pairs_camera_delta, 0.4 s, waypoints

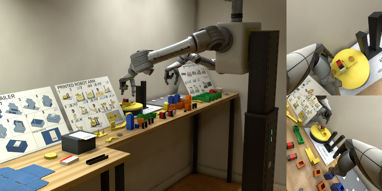R 188 -85 2526, 1 98 19, -99 -2 14, 20, tips 14 25 134, 17 76 135, 7 47 80, -11 43 71. L -98 -14 2395, 2 98 19, 76 11 -64, 57, tips 10 -1 134, 17 -100 137, 6 -47 81, -11 -44 71. Base. Camera 604, 0 -98 -20

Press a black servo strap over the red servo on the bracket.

R: position x=+0 y=+0 z=-1 thumb thumb_x=+0 thumb_y=-1 thumb_z=+0 index index_x=+0 index_y=+0 index_z=+0 middle middle_x=+0 middle_y=+0 middle_z=+0 ring ring_x=+0 ring_y=+0 ring_z=-1 | L: position x=+36 y=+32 z=-91 rotation rx=+0.4 ry=+27.3 rz=+5.3 grip=-21 thumb thumb_x=+3 thumb_y=-17 thumb_z=+0 index index_x=+0 index_y=+10 index_z=-2 middle middle_x=+0 middle_y=+0 middle_z=+0 ring ring_x=+0 ring_y=+0 ring_z=+0 | base forward=+0 left=+0 turn_left=+0.0
